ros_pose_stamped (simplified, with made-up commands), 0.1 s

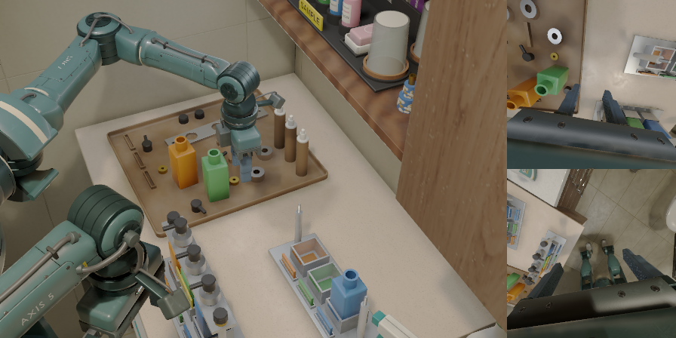R 416 -9 353, 0 0 -100, 0 -100 0, 110. L 322 518 157, -1 -1 -100, 68 -73 0, 43. Base. Camera 750 -380 1063, -30 67 -67, 92 39 -2
right_pose: {position: {x: 0.4164, y: -0.0091, z: 0.3531}, orientation: {x: -1.000, y: 0.000, z: 0.000, w: 0.001}}
right_gripper: {position: 0.1100}
left_pose: {position: {x: 0.3218, y: 0.5180, z: 0.1573}, orientation: {x: 0.931, y: 0.365, z: -0.004, w: 0.002}}
left_gripper: {position: 0.0427}
base: {forward: 0.0000, left: 0.0000, turn_left: 0.000}

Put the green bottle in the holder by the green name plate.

right_pose: {position: {x: 0.4163, y: -0.0091, z: 0.3531}, orientation: {x: -1.000, y: 0.000, z: 0.000, w: 0.000}}
left_pose: {position: {x: 0.2762, y: 0.5435, z: 0.1555}, orientation: {x: 0.926, y: 0.377, z: -0.004, w: -0.002}}
base: {forward: 0.0001, left: 0.0000, turn_left: 0.000}
